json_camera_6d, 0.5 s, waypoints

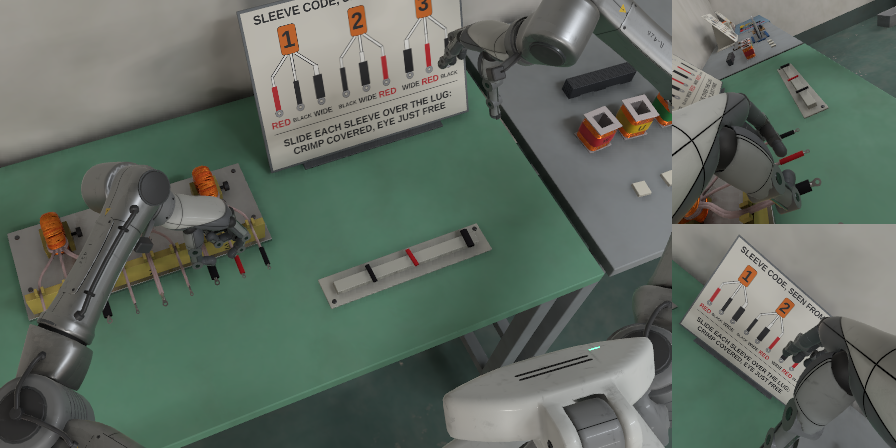R 209 -216 1214, -6 53 85, -49 -76 44, 104, tips 9 -10 133, 25 112 135, 7 113 135, -11 113 131. L -187 57 1278, 14 68 72, -91 38 -19, 8, tips 17 -33 122, 18 -68 124, 7 -46 79, -11 -43 71. Base. Camera 1211, 6 -53 -85
{"right": {"position": [0.209, -0.216, 1.214], "rotation": [-0.872, 0.386, -0.301, -0.486, -0.757, 0.437], "gripper": 0.104, "thumb": [0.009, -0.010, 0.133], "index": [0.025, 0.112, 0.135], "middle": [0.007, 0.113, 0.135], "ring": [-0.011, 0.113, 0.131]}, "left": {"position": [-0.187, 0.057, 1.278], "rotation": [0.402, 0.624, -0.669, -0.905, 0.379, -0.191], "gripper": 0.008, "thumb": [0.017, -0.033, 0.122], "index": [0.018, -0.068, 0.124], "middle": [0.007, -0.046, 0.079], "ring": [-0.011, -0.043, 0.071]}, "base": [0.000, 0.000, 0.000]}

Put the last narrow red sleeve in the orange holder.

{"right": {"position": [0.209, -0.216, 1.215], "rotation": [-0.872, 0.385, -0.302, -0.486, -0.756, 0.438], "gripper": 0.104, "thumb": [0.009, -0.010, 0.133], "index": [0.025, 0.112, 0.135], "middle": [0.007, 0.113, 0.135], "ring": [-0.011, 0.113, 0.131]}, "left": {"position": [0.000, 0.034, 1.321], "rotation": [0.455, 0.607, -0.651, -0.886, 0.383, -0.262], "gripper": 0.003, "thumb": [0.017, -0.035, 0.122], "index": [0.019, -0.066, 0.124], "middle": [0.007, -0.047, 0.080], "ring": [-0.011, -0.043, 0.072]}, "base": [0.000, 0.000, 0.000]}
